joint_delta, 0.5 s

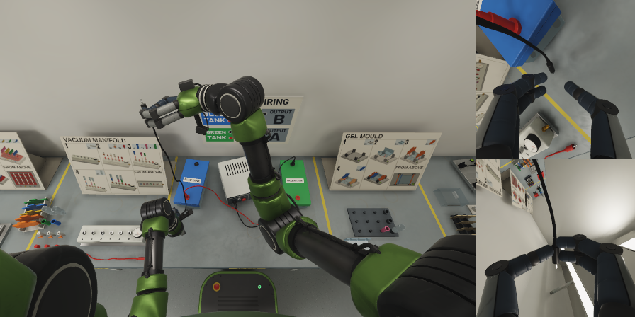R joints -32 26 122 26 -85 -94, 459 218 1461, -18 97 -19, -92 -9 39, 4, tips 0 -11 128, 12 9 130, -12 11 130. L joints 10 -18 104 12 -99 20, 373 255 916, 40 11 -91, -76 -51 -40, 27, tips 0 22 145, 12 -21 147, -12 -22 147. Torso joints 836. Base. Head 0 57. Camera 103 1 1828, 54 0 -84, 0 -100 0

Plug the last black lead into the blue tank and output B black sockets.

R500500500500500500496t500510494i500493496m500491495 L696494458671505298500t500500500i500500500m500500500 B500500500 E500500
